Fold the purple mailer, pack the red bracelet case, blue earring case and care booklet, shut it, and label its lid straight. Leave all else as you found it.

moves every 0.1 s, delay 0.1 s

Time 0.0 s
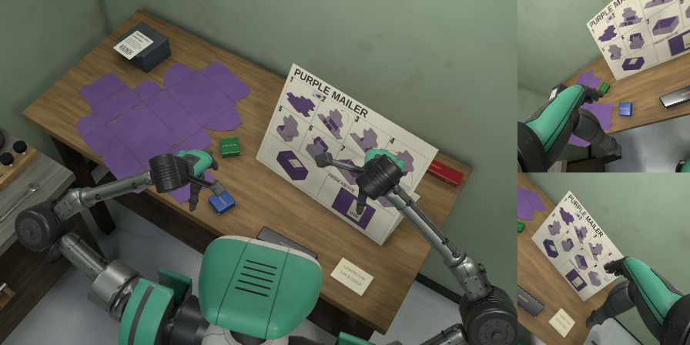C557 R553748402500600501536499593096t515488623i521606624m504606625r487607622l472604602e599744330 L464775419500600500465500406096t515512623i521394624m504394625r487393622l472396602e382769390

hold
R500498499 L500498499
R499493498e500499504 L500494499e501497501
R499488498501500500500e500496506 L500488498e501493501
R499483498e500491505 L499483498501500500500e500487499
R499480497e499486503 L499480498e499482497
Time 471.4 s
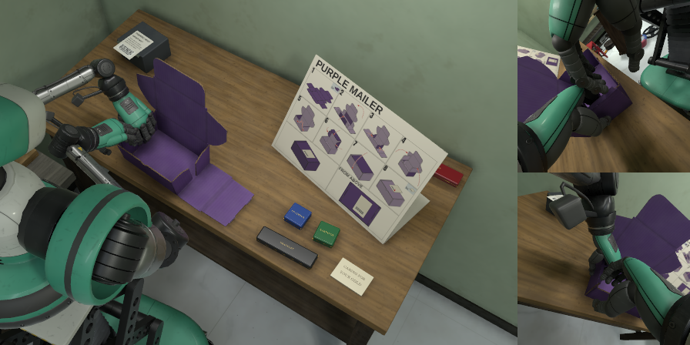C557 R402804470502598518567485572041t515519624i521575625m504575625r488576622l472578609e444774384 L410819486501600501429500570002t517459623i522441624m505442625r487444621l473444609e337758449

hold
R502515500
R502516500i501501502
hold
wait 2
Lt498467482i498516493m500513494r501506498
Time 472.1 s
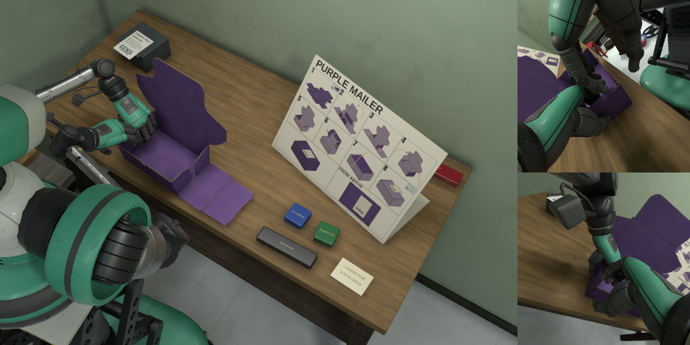C557 R402803470503598519567485572041t515519625i521575625m504575625r488576622l472578609e444774384 L410819486501600501429500570002t516459623i522441624m505442625r487444621l473444609e337758449

Lt496474487i498512495m499511495r501505498
Ri501502501 Lt495478490i499510496m499509496
R502517500 Lt494481492i500509497m500508497r501504498l500499500
Lt494483493m501507497
Rm500501500 Lt494485494i500507498m501506498r500503499
Ri500502501 Lt495486494i499506498r500502499
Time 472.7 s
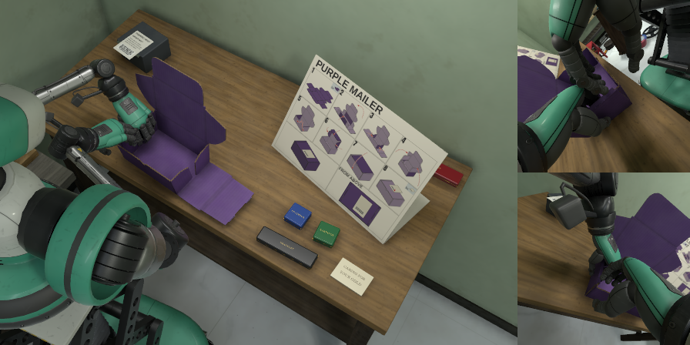C557 R401804470503598519567484572041t515519625i522575625m504575625r488576622l472578609e444774384 L410819485501600501429500570004t515460623i522441624m504442625r488444621l473443609e337758449

Rm499501500
Lt496487495
Li500506498
Lt496485493i500507497m500506497
Ri500502501 L500507500t497481492i500509497m500507497
L500506499t498485494i500507498m500506498
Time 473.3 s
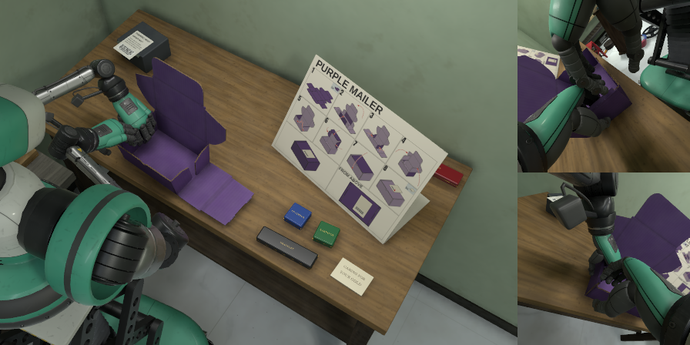C557 R401804470503598519567484572042t515519625i521575625m503575625r488576622l472578609e444774384 L410820485501600501429500570004t515460623i521440624m504442625r487444621l473443609e337758449

Rm501501501 L501505498t499495499i500502500m501502500r500501500
L502504498t500501500i500499500m501499500r500499500l500499500
L502504497t500501500i500498500m500498500r500498500l500498500
R502516500 L503503497t500498500i500499500m500499500r500499500l500499500
L503501498t500498499r500499500
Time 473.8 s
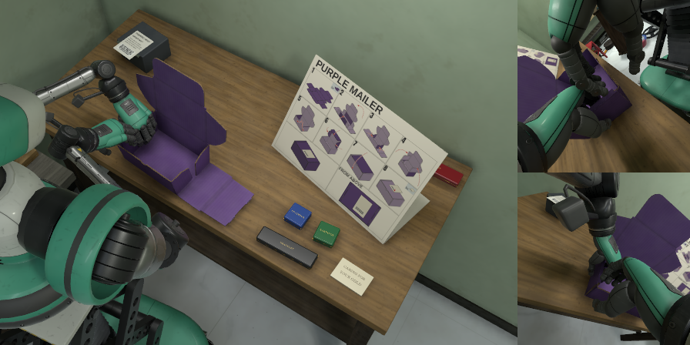C557 R401804470503598519568484572041t515519625i521575625m504574626r488576622l472578609e444774384 L410820485500600500429500570009t514465624i522439624m504441625r487443621l473442609e337759449

L503500498t500499499i500497500m500497500r500497500l500498500
Rm500502500 L503500497t501506499i500492501m500492500r500490500l500492500
L503500497t501507499l500491500
Lt501507499i500497500m500495500l500492500
Rm501503500
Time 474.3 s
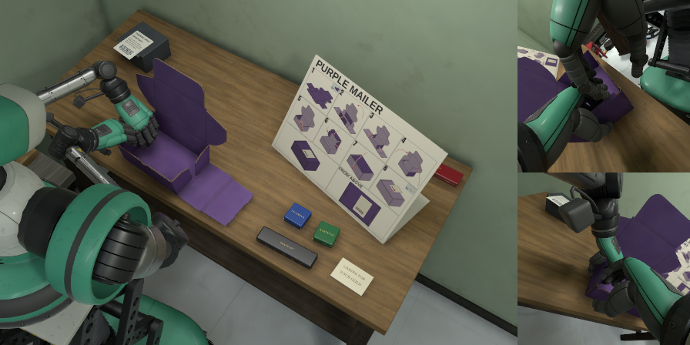C557 R401804470503598519568484572041t515519625i521576625m504574626r488576622l472578609e444774383 L412819483500600500429500570025t515473624i522432625m504434625r487433621l473434609e337759449

Lt500501501i499501500
Lt500499501
Rm501503500
Ri501501502
hold
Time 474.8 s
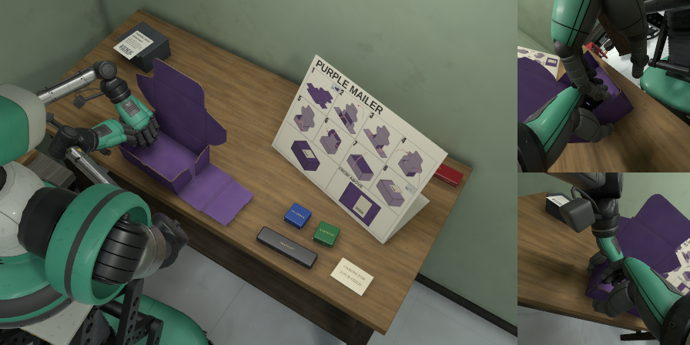C557 R401804470503598519568484572042t515519625i521576625m504575625r488576622l472578609e444774383 L412819483500600500429500570026t515474624i521433625m504433625r487432621l473431609e337759449

Rm501503500
hold
R503516501
R503513501i500501500m501504500
R502509501
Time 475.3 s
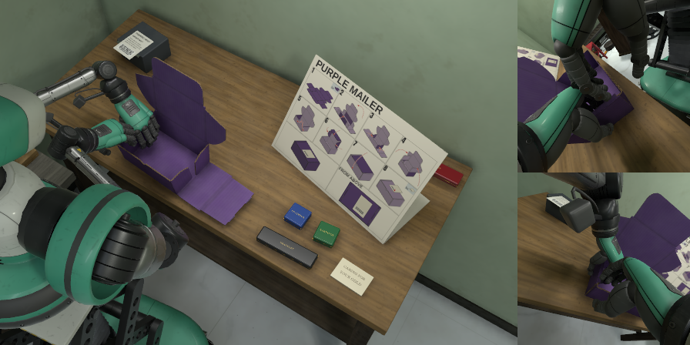C557 R401804470503598519568484572042t515519625i522576626m504575625r488576622l472578609e444774383 L412819483500600500429500570026t515474624i521433625m504433625r487432621l473431609e337759449

R502505502m500504500
R501500502i500501500
R501497502i500501500
R501494502
R500494501m500503501 L499501499
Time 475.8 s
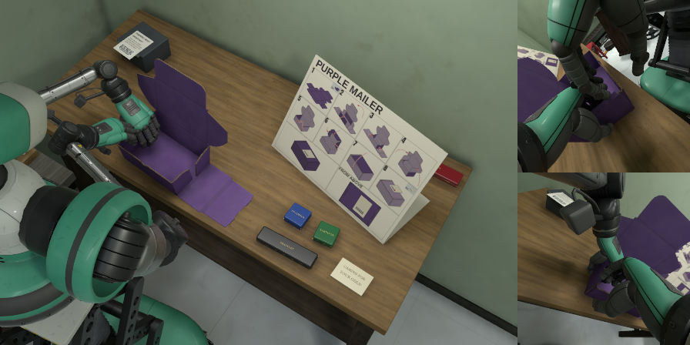C557 R402803470502599515568488573043t515519625i521576626m504576625r488576622l472578609e443774384 L412819484500600499429500570026t515474624i521433625m504433625r487432621l473431609e337759449

Ri500499500
Rm500502501 Lt500499500i501500500
hold
hold
hold
R501500501504500497500t500502500i500497500m500498500r499497500l500498500 L498502501m500503500r500502500l500502500
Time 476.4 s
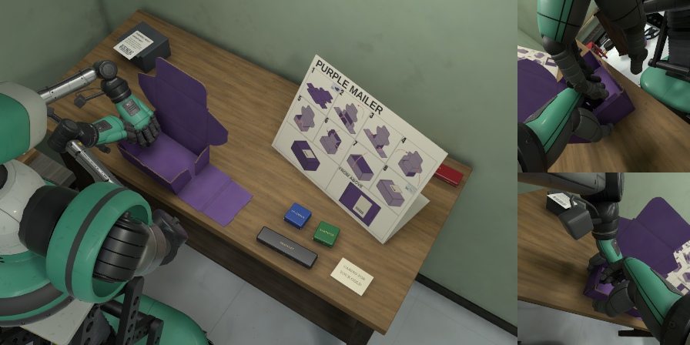C557 R401802470502599514568488573042t515519625i521576626m504576626r488576622l472578609e443774385 L412819484500600500429500570027t515474624i521432625m504433625r487432621l473431609e337759449

R501500502507500493500t500507499i500495499m500498499r499495500l500496500 L497503503t501485496i499507498m500504499r500505500l500505500
R501501503508500492500t500502500i500497500m500498500r500498500l500498500 L496503505t503470489i499515495m500507497
R500502503509499492500t500506499i500496499m500498500r500496500l500496500 L496503505t505459479i499522492m501511495
R500502502509499493500t501519495i499489498m500494499 Lt505466482i499522491m501511495
R500502501508500493500t500502500i500498500m500497500l500497500e503499502 Lt505469484i499524491m501513495r500503500l500502500
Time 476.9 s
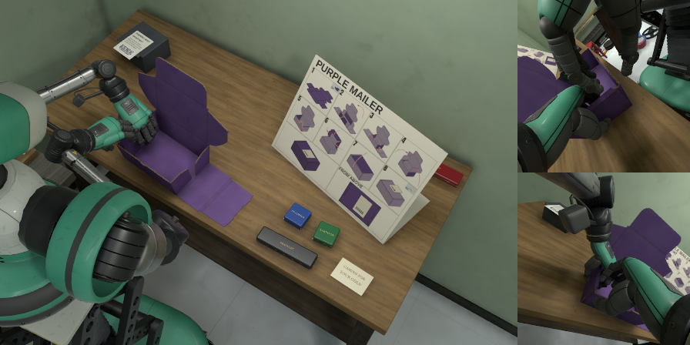C557 R402802472513595527565471571031t515525624i521570625m504572625r487571622l472573609e444774384 L410820485500600500429500570011t515462621i521435624m504436624r487437622l473436609e337759449

R501502500505500495500t501508498i500495499m500496499 L500500500i499525491r501507498
Rt499491503i500504501m500500501 Lt504469484m500514495l500502500
R500500501i500503501 Lt504471485i498522491m500512495
Lt503475489i498517494m500509497r500504499
Lt502480492i499514495m500508497r500503499
